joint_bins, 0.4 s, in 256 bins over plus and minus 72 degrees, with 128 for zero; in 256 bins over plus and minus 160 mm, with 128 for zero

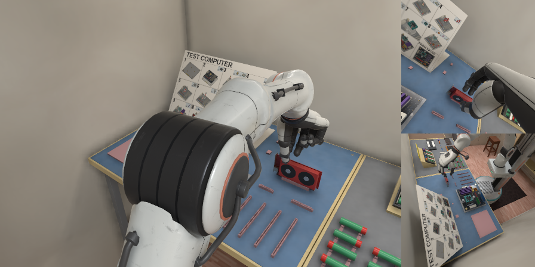R joints -23 30 79 -20 40 6, 749 298 126, 0 1 -100, 97 23 0, 28, tips 21 42 176, 34 91 178, 9 91 178, -14 57 94, -30 55 84. Torso joints 406. Base. Camera 136 -100 667, 49 67 -56, 79 -61 -4

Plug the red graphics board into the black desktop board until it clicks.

134 134 119 134 131 116 52 128 128 128 128 128 128 128 128 128 128 128 128 128 128 128 128 128 128 128
